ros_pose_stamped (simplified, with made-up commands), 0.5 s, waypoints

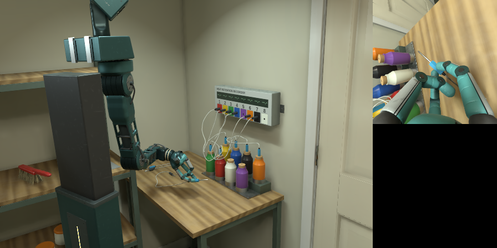R 434 -84 105, 18 -67 -72, -18 69 -70, 19, tips 0 29 106, 10 6 152, -11 6 152. Base. Camera -727 -948 755, 77 59 -25, 60 -80 -5
pose: {position: {x: 0.4339, y: -0.0839, z: 0.1047}, orientation: {x: -0.119, y: 0.919, z: -0.372, w: 0.049}}
gripper: {position: 0.0190}
thumb: {thumb_x: 0.0000, thumb_y: 0.0290, thumb_z: 0.1061}
index: {index_x: 0.0103, index_y: 0.0059, index_z: 0.1519}
middle: {middle_x: -0.0108, middle_y: 0.0062, middle_z: 0.1517}
base: {forward: 0.0000, left: 0.0000, turn_left: 0.000}

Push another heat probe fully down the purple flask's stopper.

pose: {position: {x: 0.4339, y: -0.0839, z: 0.1485}, orientation: {x: -0.119, y: 0.919, z: -0.373, w: 0.050}}
gripper: {position: 0.0150}
thumb: {thumb_x: 0.0000, thumb_y: 0.0291, thumb_z: 0.1060}
index: {index_x: -0.0082, index_y: -0.0046, index_z: 0.1401}
middle: {middle_x: 0.0079, middle_y: -0.0044, middle_z: 0.1398}
base: {forward: 0.0001, left: 0.0000, turn_left: 0.000}
